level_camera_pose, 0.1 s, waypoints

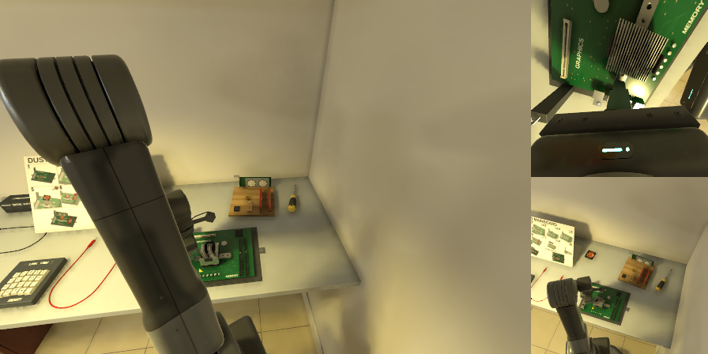R -244 604 412, 0 100 0, 53 0 -85, 0. Base. Camera 651, 0 57 82, 100 0 0
R439651353500600500553500415000 B500500500

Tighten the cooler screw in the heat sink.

R439652353500600500552500415000 B501500500
